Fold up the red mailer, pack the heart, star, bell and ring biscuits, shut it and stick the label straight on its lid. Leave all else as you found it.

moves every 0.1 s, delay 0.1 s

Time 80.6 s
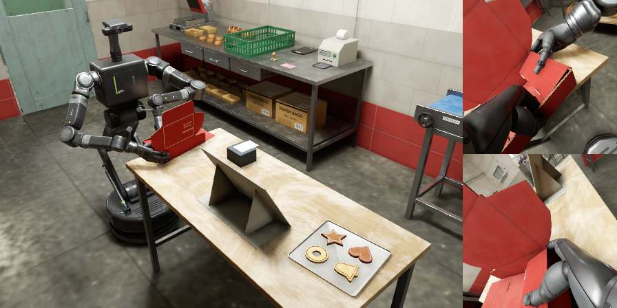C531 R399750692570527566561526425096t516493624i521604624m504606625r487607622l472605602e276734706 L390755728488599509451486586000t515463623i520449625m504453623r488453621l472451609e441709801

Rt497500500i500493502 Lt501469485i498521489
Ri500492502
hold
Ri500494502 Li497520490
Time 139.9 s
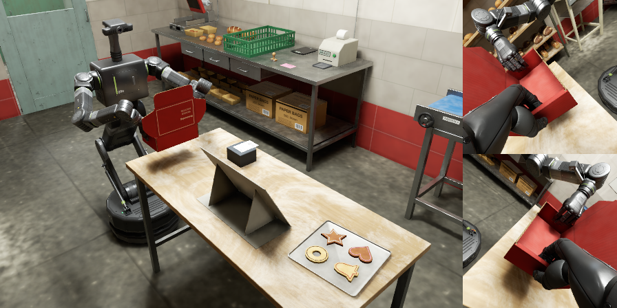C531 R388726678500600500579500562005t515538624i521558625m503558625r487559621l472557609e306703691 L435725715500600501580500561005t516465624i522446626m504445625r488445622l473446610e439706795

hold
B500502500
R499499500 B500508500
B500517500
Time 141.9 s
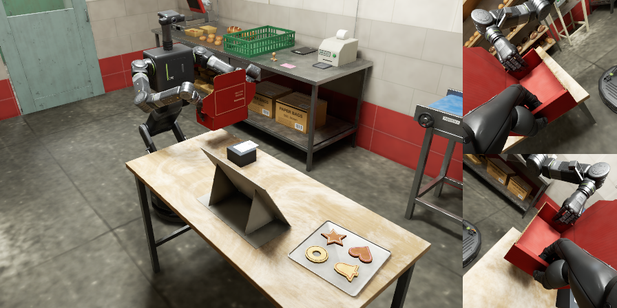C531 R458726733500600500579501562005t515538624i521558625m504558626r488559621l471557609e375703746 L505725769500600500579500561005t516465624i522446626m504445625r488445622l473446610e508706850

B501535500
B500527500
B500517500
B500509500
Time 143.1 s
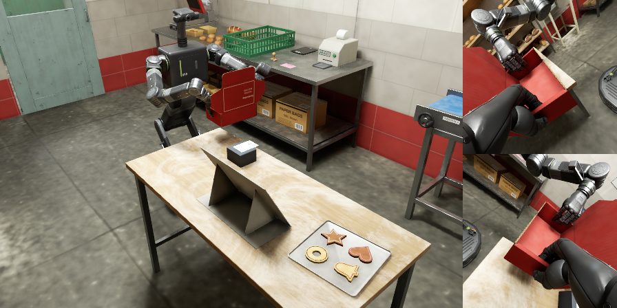C531 R466725744500600500585500553005t515538624i521558625m504558626r488559621l471557609e386703767 L517725775500600500585500552005t516465624i522446626m504445625r488445622l473446610e531706854

B502538447
B502542442
B503546437
B503549432
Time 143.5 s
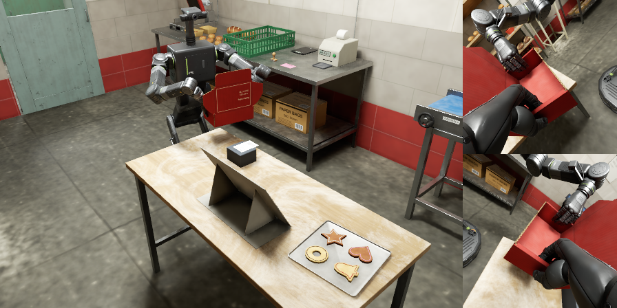C531 R459726746500600500592500538005t515538624i521558625m505558625r487559621l472557609e383703782 L514725768500600500593500537005t516465624i522446626m504445625r488445622l473446610e541706843

B504552429
B504556424
B504556422
Rr501499500l500498499 B504558418
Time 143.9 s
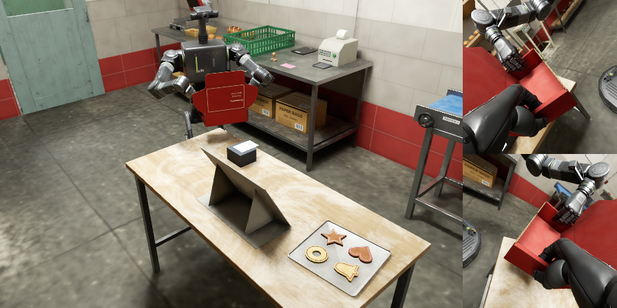C531 R451726749500600500598500521005t515538624i521558625m505558625r487559621l472557609e383703797 L509725761500600500598500519005t516465624i522446626m504445625r488445622l473446610e549706832

B505560417
B505561416
B505562414
Lm501503498l501503499 B505562415
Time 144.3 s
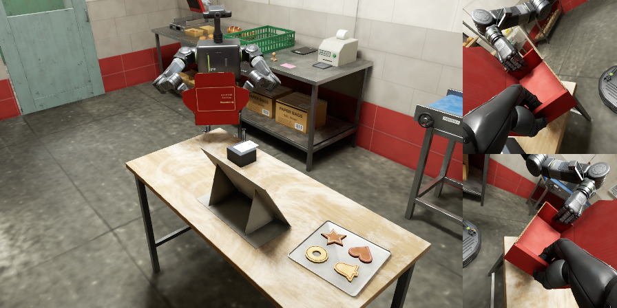C531 R442726756500600500600500496005t515538624i521558625m505558625r488559621l472558609e388703819 L501725753500600500600500495005t516465624i522445626m504445625r488445622l473446610e556706812

B505563414
B505562415
B505560417
L501499500m500502499 B505559418
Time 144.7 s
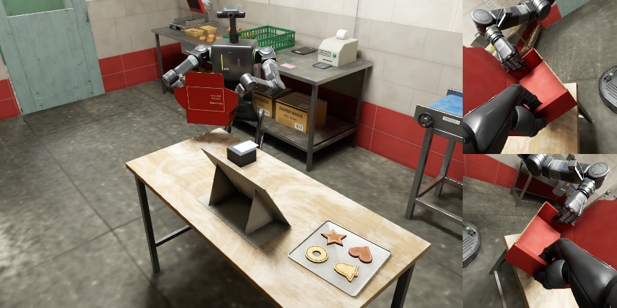C531 R434725766500600500595500468005t515538624i521558625m505558625r488559621l472558609e401703844 L490725747500600500594500467005t516465624i522446626m505445625r488445622l472446610e559706785

B504557421
B504555424
B504553427
B503550431
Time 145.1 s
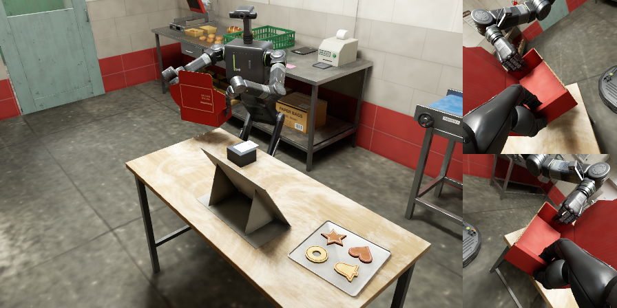C531 R430726775500600500586500449005t515538624i521558625m505558625r488559621l472558609e412703856 L481725744500600500585500448005t516465624i522446626m505445625r488445622l472446610e557706770

B503547436
B503542442
Rt502514495m500491496l501498500 B502539447
B501535452
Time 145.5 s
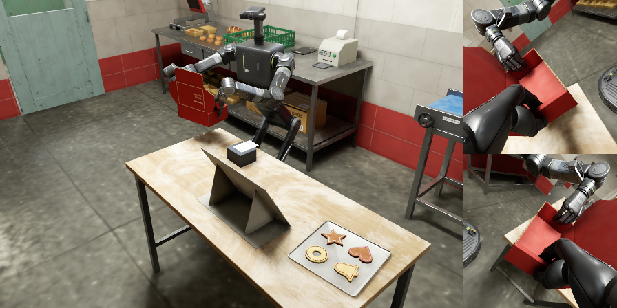C531 R428725783500600500574500433005t515538624i521558625m505558625r488559621l472558609e426703867 L472725743500600500574500432005t516465624i522446626m505445625r488445622l472446610e552706754

B501530458
B501525464
B501521471
B500517478
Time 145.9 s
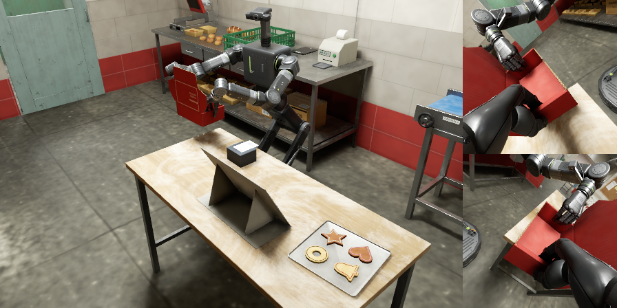C531 R428725789500600500565500424005t515538624i521558625m504558625r488559621l472558609e436703872 L466725744500600500564500424005t516465624i522446626m505445625r488445622l472446610e546706744

B500511485
B500506492
B500503497
B500504500
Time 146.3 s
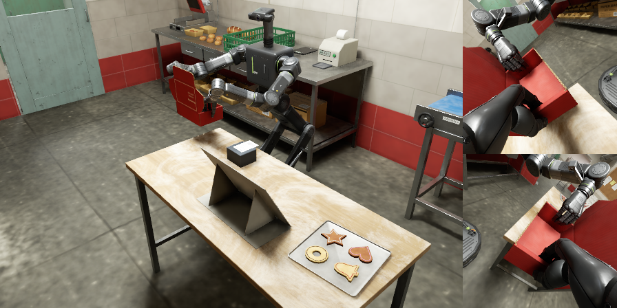C531 R428725792500600500561500421005t515538624i521558625m504558625r488559621l472558609e441703874 L464725744500600500560500420005t516465624i522446626m505445625r488445622l472446610e544706740

B500509500
B500516500
B500522500
Lr500504498l502504498 B500527500
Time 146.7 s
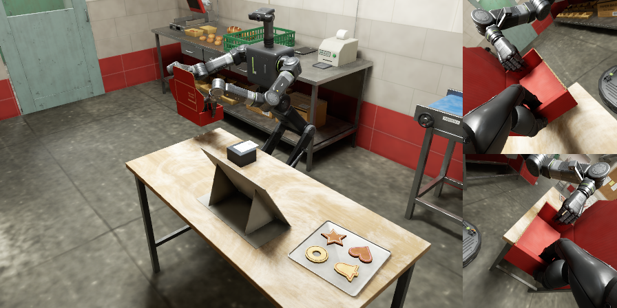C531 R429726790500600500561500421005t515538624i521558625m504558625r488559621l472558609e443703871 L465725743500600500560500420005t516465624i522446626m505445625r488445622l472446610e546706738

B500531500
B500536500
B500540500
Lm500501500l501502499 B500545499
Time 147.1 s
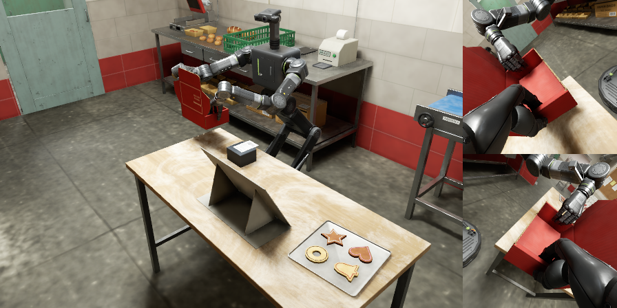C531 R439726777500600500561500421005t515538624i521558625m504558625r488559621l472558609e454703857 L475725730500600500560500420005t516465624i522446626m505445625r487446622l473447610e557706724

B500550499
B500554500
B500557500
B500560500
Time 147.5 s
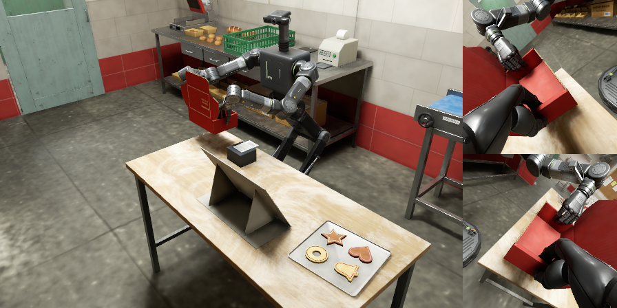C531 R450726763500600500561500421005t515538624i521558625m504558625r488559621l472558609e464703845 L487725715500600500560500420005t516465624i522445626m505444625r487445622l473446609e567706711

B500563500
B501566500
B501569499
B500570499
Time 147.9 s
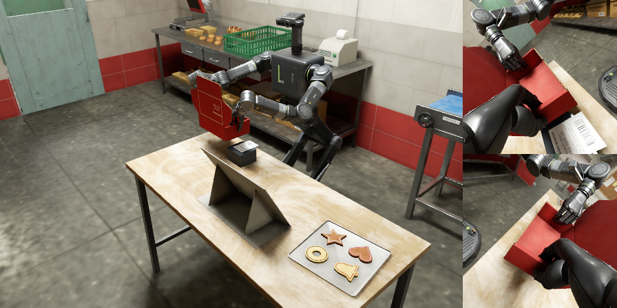C531 R469726739500600500561500421005t515538624i521558625m504558625r488559621l472558609e485703818 L505725691500600500560500420005t516465624i522445626m505444625r487445622l473446609e588706684

B500571500
B500571500
B500573499
Ri500494498m501491495r499499500l500497499 B500573499
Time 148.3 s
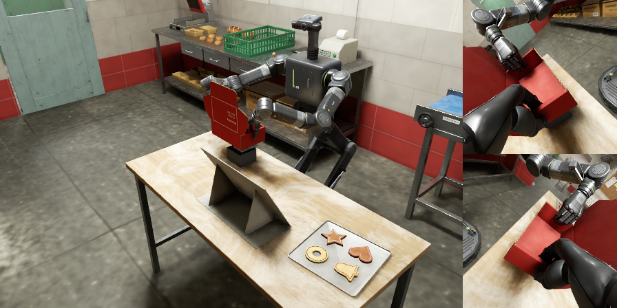C531 R486726717500600500561500421005t515538624i521558625m504558625r488559621l472558609e499703800 L522725670500600500560500420005t516465624i522445626m505444625r487445622l473446609e602706666

B500572500
B500570500
B500570500
B500569499
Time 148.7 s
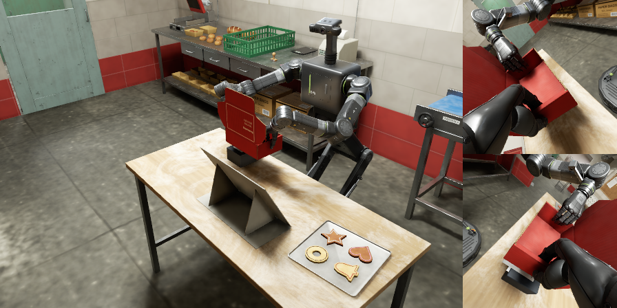C531 R505726693500600500561500421005t515538624i521558625m505557625r487559621l472557609e518703775 L541726646500600500560500420005t516465624i522445626m505444625r487445622l473446609e621706641

B500566499
B500563500
B500560500
B500557500
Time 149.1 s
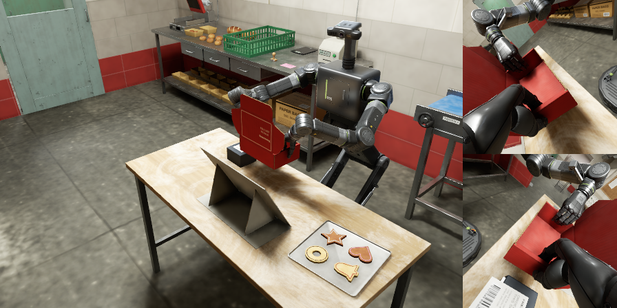C531 R522726670500600500561501421005t515538624i521558625m505557625r487559621l472557609e536703753 L558725623500600500560500420005t516465624i522445626m505444625r487445622l473446609e638706619

B500553500
B500549500
Rt501514495i500494498r500498499l501498500 B500545499
B500540499
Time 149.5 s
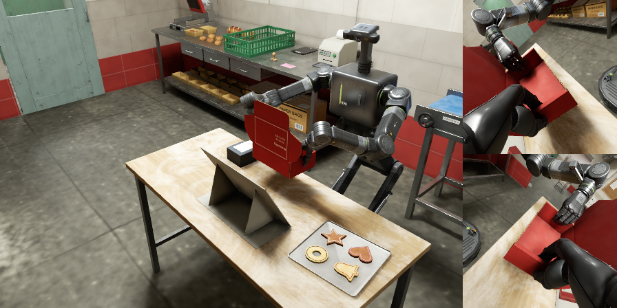C531 R536726652500600500561500421005t515538624i521558625m505557625r487559621l472557609e550703734 L572725605500600500560500420005t516465624i522445626m505444625r487445622l473446609e653706600

B500537500
Lm500502499l501502499 B500532500
B500526500
B500520500
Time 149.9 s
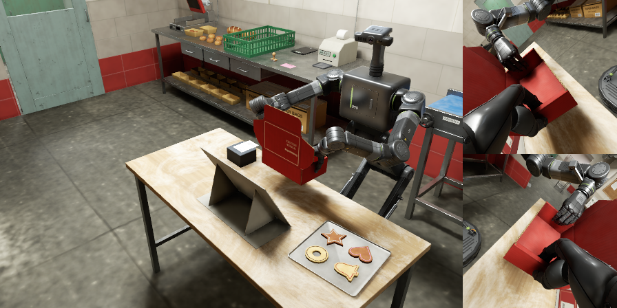C531 R546726640500600500561500421005t515538624i521558625m505557625r487558621l472557610e560703722 L582725592500600500560500420005t516465624i522445626m505444625r487445622l473446609e662706588

B500515500
B500510500
hold
hold
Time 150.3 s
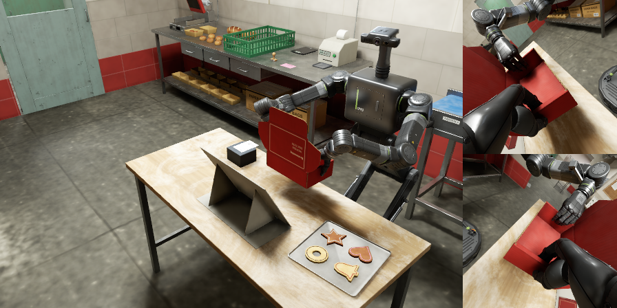C531 R550726634500600500561500421005t515538624i521558625m505557625r487558621l472557610e564703717 L586725587500600500560500420005t516465624i522445626m505444625r487445622l473446609e666706582

hold
hold
hold
Rl500497499
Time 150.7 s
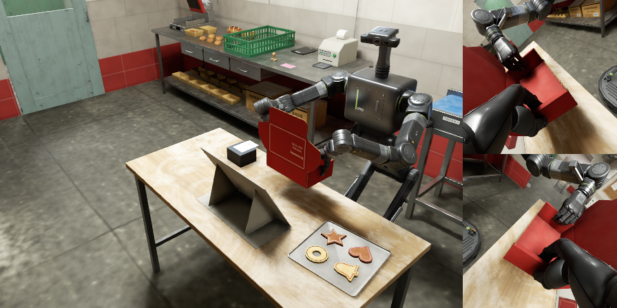C531 R550726634500600500561500421005t515538624i521558625m505557625r487558621l472557610e564703716 L586725587500600500560500420005t516465624i522445626m505444625r487445622l473446609e667706582

hold
hold
hold
R501515501500500500500 L501515501500500500500
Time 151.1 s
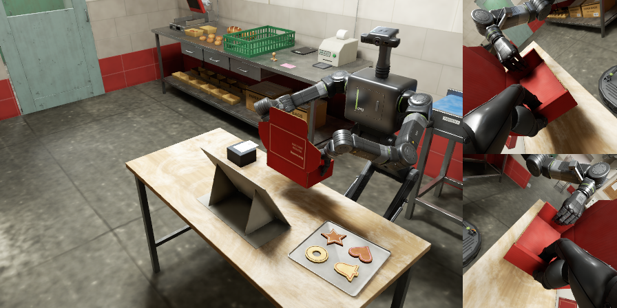C531 R550726634500600500561500421005t515538624i521558625m505557625r487558621l472557609e564703716 L586725587500600500560500420005t516465624i522445626m505444625r487445622l473446609e667706582

R500530500 L500531500
R500540500 L500541499
R500539499 L500539499
R500539500 L501539500
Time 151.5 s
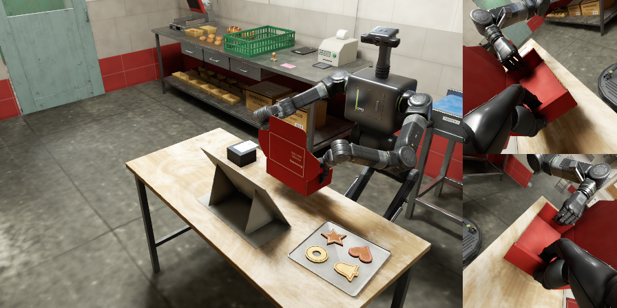C531 R550740634500600501561500421005t515537624i521557625m505557625r487558621l472556609e566710717 L586740587500600500560500420005t516465624i522446626m505444625r487445622l473446609e668713584

R500537500 L501537500t502484494m500502499l500501500
R500530501 L500531500
R500522501 L500522500
R500514501 L501515500
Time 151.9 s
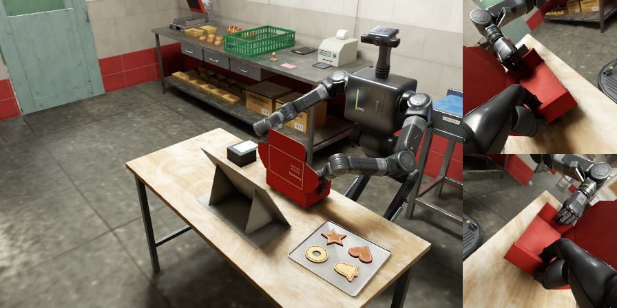C531 R550752634500600501561500421005t515537624i521557625m505557625r487558621l472556609e568714717 L585752587500600501560500420005t516465624i522446626m504445625r487445622l472446610e669717586

R501510501 L501510500
R501505501 L501505500
hold
hold
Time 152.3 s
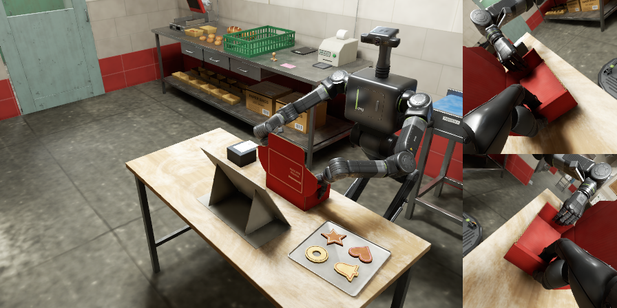C531 R550756634500600500561500421005t515537624i521557625m505557625r487558621l472556609e569716717 L585755587500600500560500420005t516465624i522446626m504445625r487445622l472446610e669719587

Rt500507498i500497499m500496498r500499500l500499500 Lt501492498i499506498m500501500r500502499
Rt500499500i500500501m500499500r501500500l501500500 Lt500500501i500500501m500500501r500501500l500499500
Ri500501500m500501500r500501500l500501500 Lt500501500i500499500m500499500r500499500
Rt500499500i500502500m500502500r500502500l500502500 Lt500501499i500498499m500498499r500498500l500498500
Rt500498500i500502500m500502500r499503500l500502500 Lt500502499i500495500m500497499r500497500l500497500
Rt500497500i500503500m500503500r500503500l500503500 Lt500503500i500497500m500497500r500497500l500497500
